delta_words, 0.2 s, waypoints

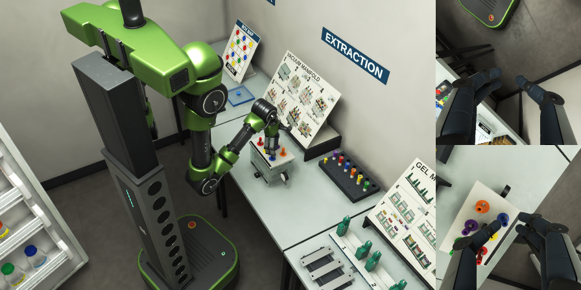R 152 1140 1089, 6 97 -21, -42 -17 -89, 26, tips 0 -21 146, 12 25 147, -12 19 147. L -495 1203 1508, 13 99 -4, -95 14 27, 22, tips 0 20 146, 12 -19 146, -12 -18 146. Base. Camera 2148, -5 71 70, 100 7 0

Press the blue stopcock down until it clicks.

R left 7 up 2 near 9 tipaway 6 cw 1 tipleft 4 close 3t500500499i500494500m500500500 L right 0 open 1t500500500i500500500m500500500 B500500500
